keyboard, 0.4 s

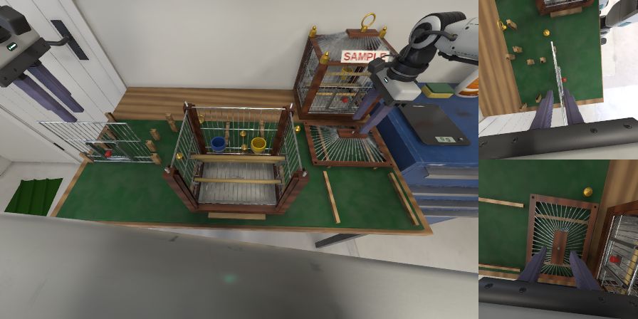R 400 415 411, 0 100 0, 3 0 100, 54. L -413 297 329, 1 100 3, -3 3 -100, 23. Base. Head 7 57. Camera 1350, 0 84 54, 100 0 0

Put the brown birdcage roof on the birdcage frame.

L> f43
